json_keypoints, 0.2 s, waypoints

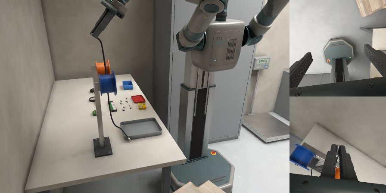R 233 -787 603, -6 -64 -76, -93 -23 27, 9. L 519 -65 682, 0 0 -100, 0 -100 0, 128. Camera 1245 -934 755, -86 32 -41, 35 94 -1
{"right": {"points": [240.8, -710.1, 694.4, 246.9, -783.7, 598.7, 219.9, -790.5, 606.6]}, "left": {"points": [519.2, -65.0, 802.5, 519.0, -138.8, 682.3, 519.0, 9.2, 682.6]}}

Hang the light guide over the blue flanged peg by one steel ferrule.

{"right": {"points": [252.7, -709.9, 693.8, 253.2, -784.6, 599.3, 234.8, -789.6, 605.2]}, "left": {"points": [519.1, -65.0, 802.4, 519.0, -138.9, 682.4, 519.0, 9.1, 682.5]}}
